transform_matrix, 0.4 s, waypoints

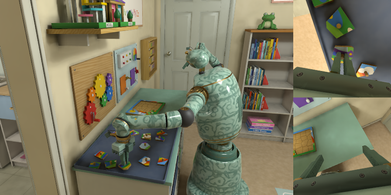R 391 -397 298, 56 0 -83, 1 -100 0, 110. L 367 719 45, -1 1 -100, -21 -98 -1, 9. Base. Camera -98 1433 686, 41 -85 -34, -90 -43 -1
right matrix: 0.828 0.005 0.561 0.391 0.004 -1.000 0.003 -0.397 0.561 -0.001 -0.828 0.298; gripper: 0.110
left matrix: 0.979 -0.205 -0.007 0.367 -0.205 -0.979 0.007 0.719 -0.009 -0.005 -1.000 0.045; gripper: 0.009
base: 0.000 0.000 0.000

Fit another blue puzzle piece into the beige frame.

right matrix: 0.830 0.001 0.557 0.391 0.002 -1.000 -0.001 -0.397 0.557 0.002 -0.830 0.298
left matrix: 0.926 -0.377 -0.012 0.388 -0.377 -0.926 0.009 0.646 -0.014 -0.004 -1.000 0.082; gripper: 0.000
base: 0.000 0.000 -0.001
